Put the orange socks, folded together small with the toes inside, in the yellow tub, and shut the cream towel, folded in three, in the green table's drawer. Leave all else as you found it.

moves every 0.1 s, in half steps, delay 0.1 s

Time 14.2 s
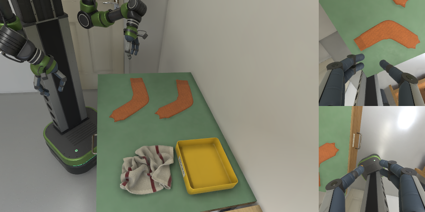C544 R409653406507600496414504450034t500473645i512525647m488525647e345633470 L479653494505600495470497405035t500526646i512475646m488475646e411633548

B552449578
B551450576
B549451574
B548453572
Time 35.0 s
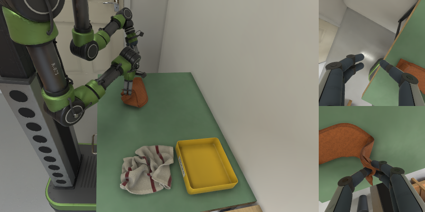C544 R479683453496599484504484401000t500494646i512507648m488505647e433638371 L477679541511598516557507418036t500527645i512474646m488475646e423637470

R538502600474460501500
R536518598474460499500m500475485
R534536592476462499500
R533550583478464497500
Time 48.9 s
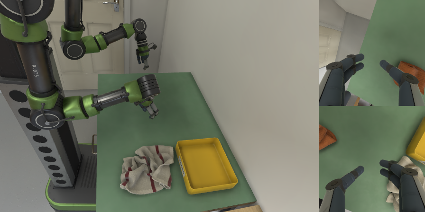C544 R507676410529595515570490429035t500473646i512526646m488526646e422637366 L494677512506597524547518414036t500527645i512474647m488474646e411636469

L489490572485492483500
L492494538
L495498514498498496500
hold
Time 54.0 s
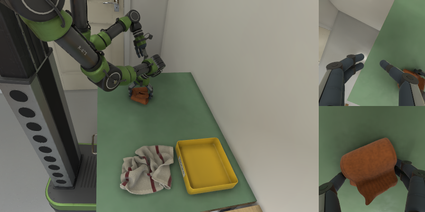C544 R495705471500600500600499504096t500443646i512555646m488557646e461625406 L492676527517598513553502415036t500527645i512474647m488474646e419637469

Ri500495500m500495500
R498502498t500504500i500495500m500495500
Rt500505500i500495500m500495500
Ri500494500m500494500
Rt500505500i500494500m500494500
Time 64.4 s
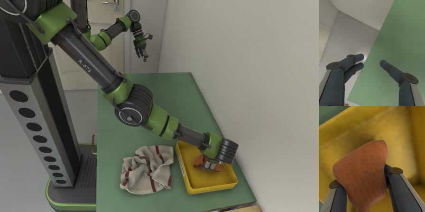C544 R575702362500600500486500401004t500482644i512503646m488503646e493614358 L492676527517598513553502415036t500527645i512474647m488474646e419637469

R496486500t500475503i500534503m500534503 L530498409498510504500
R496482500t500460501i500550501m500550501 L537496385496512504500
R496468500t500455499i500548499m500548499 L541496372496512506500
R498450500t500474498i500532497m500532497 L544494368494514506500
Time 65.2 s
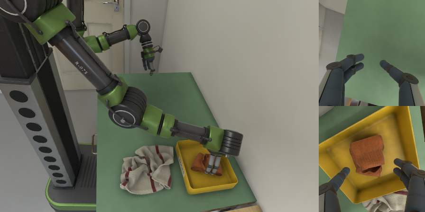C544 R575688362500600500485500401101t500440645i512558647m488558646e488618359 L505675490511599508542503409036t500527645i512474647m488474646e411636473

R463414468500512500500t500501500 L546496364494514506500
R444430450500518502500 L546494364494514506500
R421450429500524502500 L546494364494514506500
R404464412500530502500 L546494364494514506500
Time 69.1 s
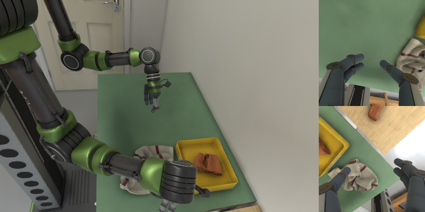C544 R531665313500600500453500412100t500441646i512558647m488558646e448635333 L509673418500600500538500407036t500527645i512474647m488474646e419636448

hold
hold
hold
hold
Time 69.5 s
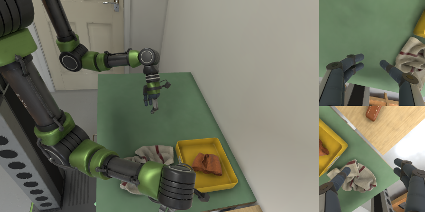C544 R530666311500600501453501412100t500441646i512558647m488558646e447635332 L509673416500600500538500407036t500527645i512474647m488474646e419636448

hold
hold
hold
R488508516505510497500t500507500i500492500m500492500 L511506480500506500500t500504500i500496500m500496500
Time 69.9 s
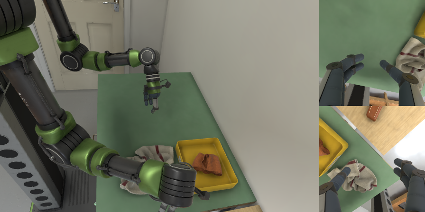C544 R530665312500600500453500412100t500441646i512558647m488558646e447635332 L509673417500600500538500407036t500527645i512474647m488474646e419636448

R478520534510522494500t500511500i500488500m500488500 L528516457500514500500
R465536556514538491500t500511500i500488500m500488500 L549528429500524500500
R458544571518548485500t500511500i500488500m500488500 L559536411500530500500
R450552579518554482500t500511500i500490500m500490500 L568540396498534500500
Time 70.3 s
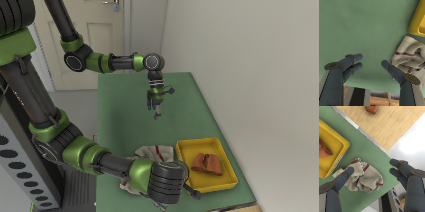C544 R527669318504600506442507419079t500451646i512547647m488547646e441636336 L514676409499600501530501404043t500531645i512471647m488471646e424635446

R446554584519556480500i500494500m500493500 L571540391498536498500
R447554580517554479500t500502500m500497500 L566540396498534498500
R455554574515550481500t500506499i500495500m500495500 L557538408498530498500
R466554560512540482500t500517496i500486498m500486498 L544542430498524500500
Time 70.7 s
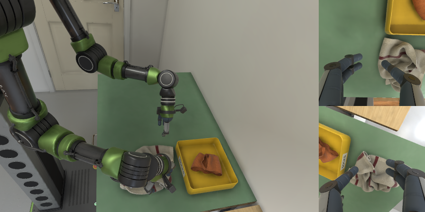C544 R519679331517598513421521442063t500460646i512540647m488539646e419637346 L526683391500600501510501401044t500531645i512470647m488470646e440629438

R479554547507530485500t500505499i500496500m500496500 L534546448498518500500
R490556535504520491500t500496500i500502500m500503500 L521552468
R500560527501514494500m500507501 L513558480498508498500
R508562520501508496500t500494501 L507562489
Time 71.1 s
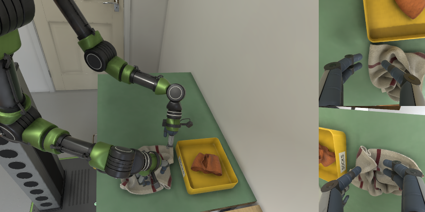C544 R517688339526596513414529458053t500465645i512535646m488535646e405635350 L532691383499600500500500400044t500531645i512470647m488470646e452621432

R511560515 L501562496
R512552509 L500554500
R509540506 L498544502
R505524505 L498528502
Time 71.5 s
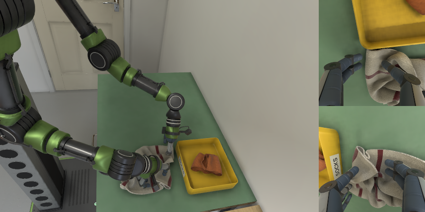C544 R519698341528595513413530460059t500461645i512537646m488538647e405635349 L532702382500600500499500400044t500531645i512470647m488470646e456618430

hold
hold
hold
hold
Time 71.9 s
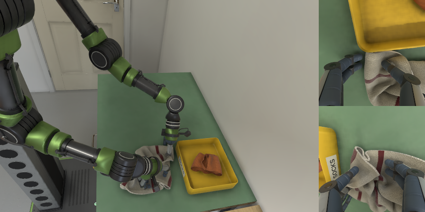C544 R519700342528595513414531460059t500461645i512537646m488538647e406636348 L532704382500600500499500400043t500530645i512470647m488470646e458616429

Lt500501501
hold
R500500502
hold
Lt500502500
R500498502
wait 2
R500498502t500505500i500495500m500495500 L497500497t500496500i500505500m500505500
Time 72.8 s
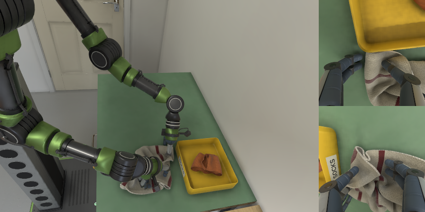C544 R520700342528595513414531460059t500461645i512537646m488538647e406636348 L532704382500600499499499400044t500531645i512470647m488470646e458617429

R503496503 L497500495
R505496503t500505500m500495500 L497500493t500496500i500505500
R505496503t500505500i500495500m500495500 L497500493t500496500i500505500m500505500
R505496503t500505500i500495500m500495500 L497500493t500496500i500505500m500504500
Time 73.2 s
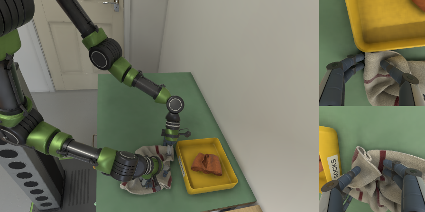C544 R520700342528595513414531460050t500466645i512533646m488533647e407636348 L532704381500600500499500400035t500527645i512475647m488475646e458616429

R505496505t500505500i500495500m500495500 L497500493t500496500i500505500m500504500
R505496505t500505500i500495500m500495500 L497500495t500496500i500505500m500504500
R505496505t500505500i500495500m500495500 L497502495t500496501i500505500m500504500
R505496505t500505500i500495500m500495500 L495502493t500497501i500505500m500504500
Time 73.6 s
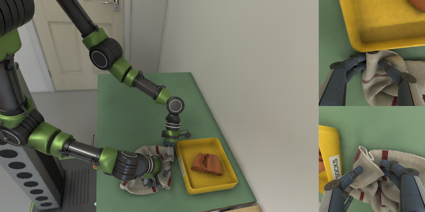C544 R521700343528595513414530460039t500472645i512527646m488528647e408636347 L532704379500600500499500400025t500522645i512481647m488480646e459615428

R505496503t500505500i500495500m500495500 L495500493t500496501i500505500m500505500
R505496503t500505500i500495500m500495500 L495502493t500496500i500505500
R505496503t500505500i500495500m500495500 L497502495t500496500i500505500m500505500
R505496505t500505500i500495500m500495500 L497502493t500496500i500506500m500505500
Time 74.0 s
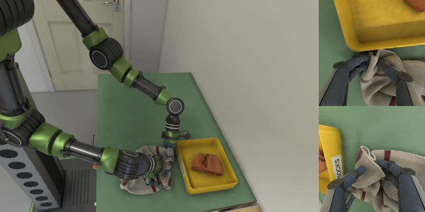C544 R523699343528595513414531460027t500477645i512522646m488522647e409636347 L532704378500600500499500400015t500517645i512486647m488484647e459615427

R505496505t500505500i500495500m500495500 L497500493t500496501i500506500m500505500
R505496505t500505500i500495500m500495500 L495500493t500496501i500506500m500505500
R505496505t500505500i500495500m500495500 L495502495t500496500i500507499m500506499
R505496505t500505500i500495500m500495500 L495502497t500495500i500507499m500507499
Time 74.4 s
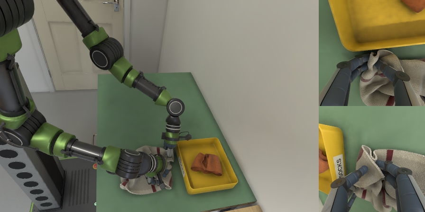C544 R524699344528595513414531460016t500483645i512516646m488516647e409636346 L533704376500600500499500400007t500512646i512489648m488487647e460614426

R505496503t500505500i500495500m500495500 Lt500497500i500508499m500507499
R505496503t500505500i500495500m500495500 Lt500499500i500503499m500507499
R505496503t500505500i500495500m500495500 Lt500492497i500509496m500508497
R505496505t500505500i500495500m500495500 Lt500479490i500519491m500517492
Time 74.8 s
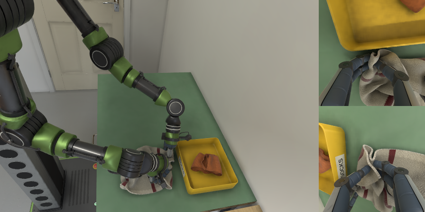C544 R525698344528595513414530460006t500488645i512511647m488512647e410636346 L533704376501600500499500400006t500512647i512491649m488489648e460614426

R505496503t500505500i500495500m500495500 Lt500469481i500527485m500525486
Rt500505500i500495500m500494500 Lt500467479i500529484m500526485
R500496502t500506500i500494500m500494500 L495500503i500528484m500526486
R498490502t500502499i500493499m500493499 L495490503
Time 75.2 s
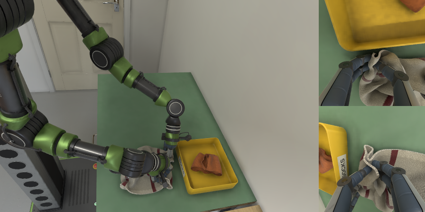C544 R526698344528595513414531460000t500492647i512508648m488508648e411637346 L533704376500600500499500400002t500510645i512492648m488491647e460614426

R498480502t500504498i500496498m500496498 L495476503
R498464502t500517492i500487494m500486494 L495454503
R497452503t500528484i500479488m500478488 L497434503
R497444505500498500500t500535477i500472484m500472484 L496424509t500469480
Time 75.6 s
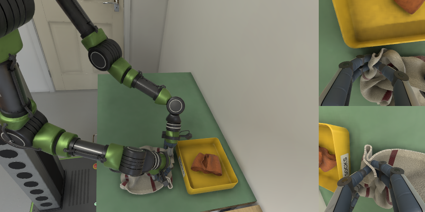C544 R526695345528595513414530460000t500492647i512506648m488506648e411637346 L532699376500600500499500400002t500510645i512492648m488491647e458616427

R498440510500494502500i500473484 L495420515
R500438516499490504500m500473484 L494424525
R503436523496486507500 L492424535
R504428536493480511500 L490420553500500500500
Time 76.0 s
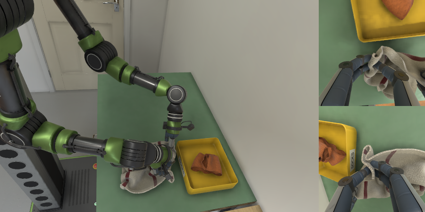C544 R526685346526596513415529457000t500494646i512505647m488505647e411637346 L532687379501600500499500400002t500510645i512492648m488491647e453620429

R504418546491474514500 L488412571
R506408557488468518500 L484404589498502498500
R507400563485464519500 L484398599
R508396567485462519500 L485394603497504495500
